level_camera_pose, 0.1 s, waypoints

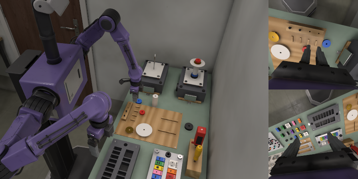R -113 719 501, 0 100 0, 45 0 89, 94. L 19 992 1034, 1 100 1, 27 -1 96, 22. Base. Camera 1092, 1 66 75, 100 -1 0
R472680375500600500545500589094 L505748508501600501527499596022 B500500500

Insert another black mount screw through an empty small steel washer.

R472680375500600500544500590094 L490755497501600500528500596022
